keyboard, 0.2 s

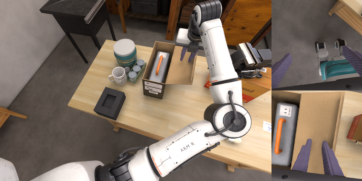R 196 501 419, 6 98 20, 95 1 -31, 26. L -542 360 25, 0 100 0, 90 0 44, 128. Camera 748, -8 89 45, 100 9 0

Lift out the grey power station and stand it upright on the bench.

R> d4 f11 s1
